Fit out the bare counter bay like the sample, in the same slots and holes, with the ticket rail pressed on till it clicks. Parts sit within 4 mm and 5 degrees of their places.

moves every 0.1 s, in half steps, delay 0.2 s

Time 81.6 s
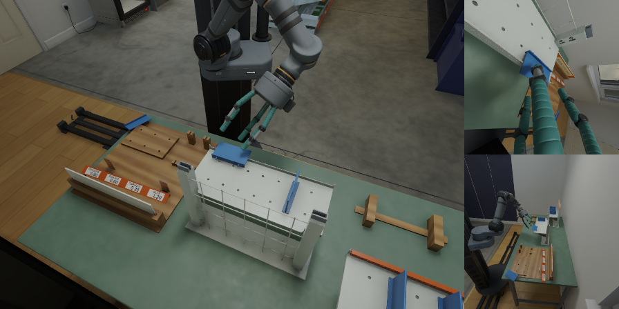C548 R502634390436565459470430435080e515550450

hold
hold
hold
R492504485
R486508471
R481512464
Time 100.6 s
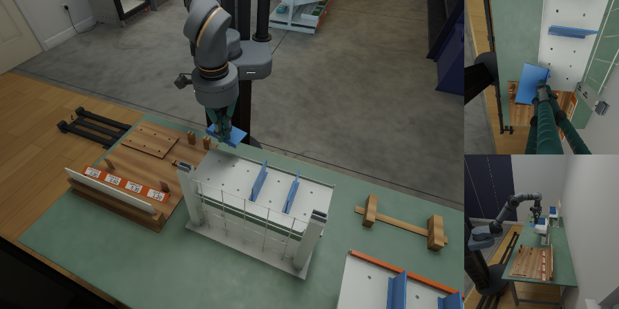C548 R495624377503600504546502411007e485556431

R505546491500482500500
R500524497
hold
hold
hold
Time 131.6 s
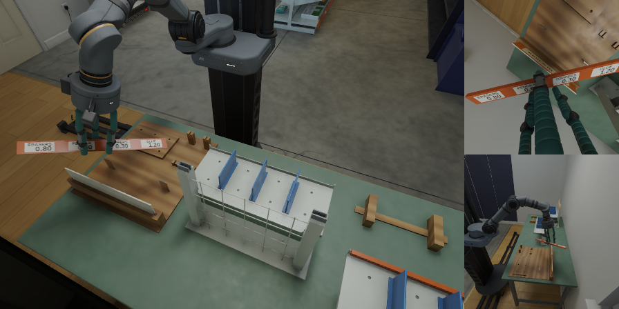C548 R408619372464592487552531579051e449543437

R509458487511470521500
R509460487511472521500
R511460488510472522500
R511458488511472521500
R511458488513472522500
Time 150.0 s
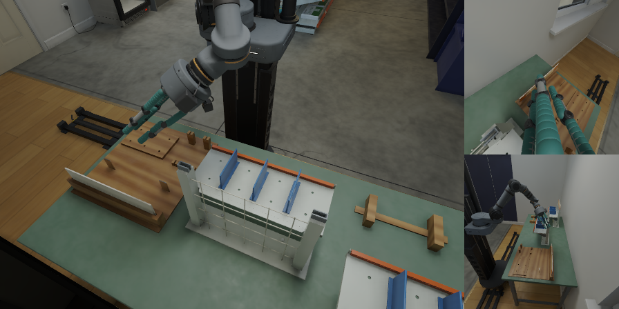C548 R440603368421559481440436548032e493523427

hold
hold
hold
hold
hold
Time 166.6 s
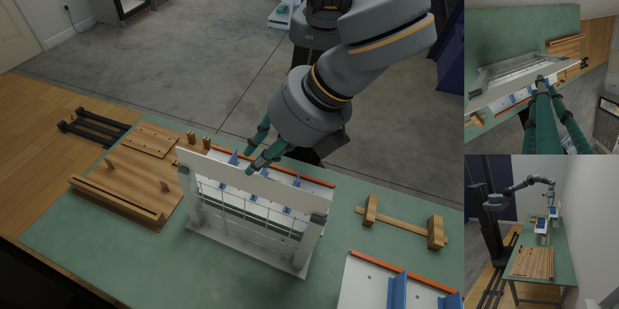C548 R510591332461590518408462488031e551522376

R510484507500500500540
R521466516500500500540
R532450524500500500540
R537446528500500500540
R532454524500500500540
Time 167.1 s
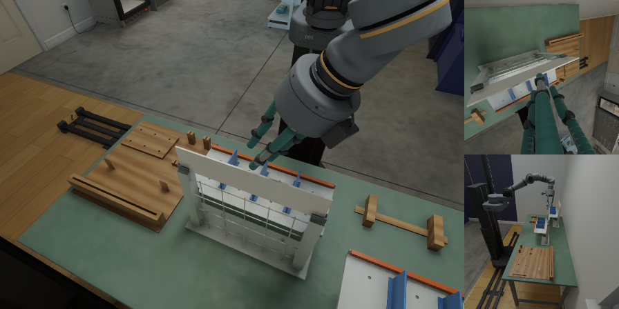C548 R514585335461590517408462488045e554515379

R522468517500500500540
R509484508503500500540
R503496503503500500540
R500502500500502500540
R500500500500502500538
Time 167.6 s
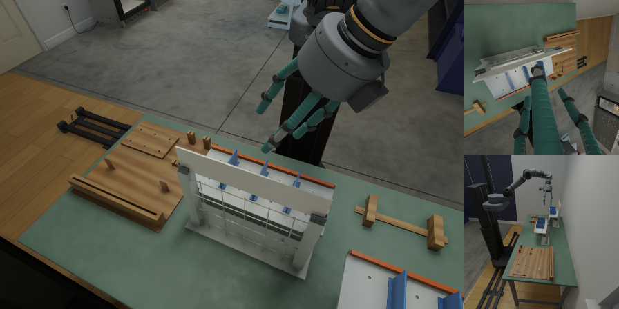C548 R519577339460590517408462487090e557509383

R499500501
hold
hold
hold
hold
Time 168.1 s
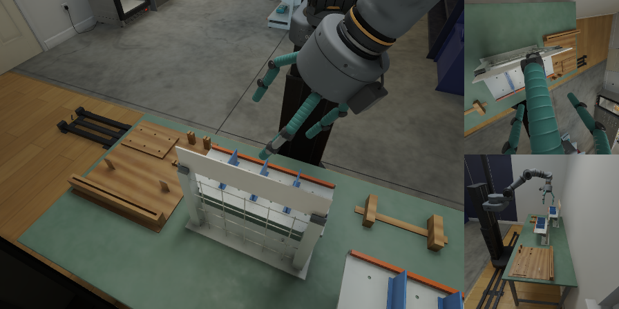C548 R519577339461590518408462488128e557509383

hold
hold
hold
hold
hold
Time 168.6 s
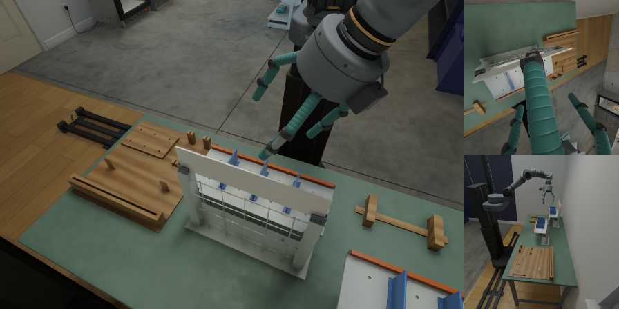C548 R519577339461590518408462488128e557509383

hold
hold
hold
hold
hold
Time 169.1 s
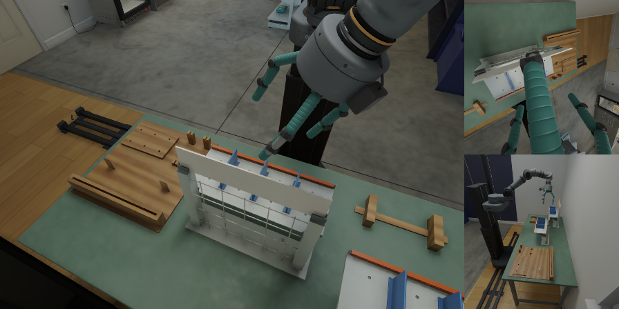C548 R519577339461590518408462488128e557509383

done
